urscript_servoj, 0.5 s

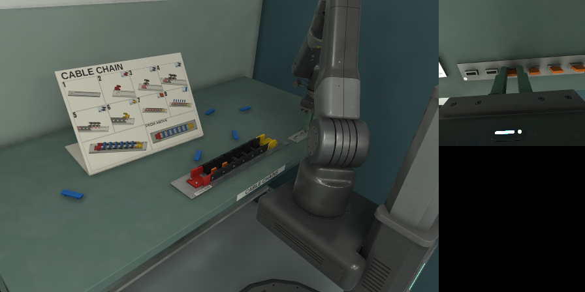R joints 41 42 99 0 39 -47, 349 -339 27, 0 0 -100, 11 -99 0, 18. Torso joints 478. Base. Camera -262 686 593, 63 -59 -52, -65 -76 8
servoj([0.7155, 0.7340, 1.7233, -0.0023, 0.6869, -0.8206])
rq_move(214)
set_torso([0.478])
set_base([0.000, 0.000, 0.0000])

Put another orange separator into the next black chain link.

servoj([0.7139, 0.6985, 1.7219, -0.0025, 0.7237, -0.8188])
rq_move(255)
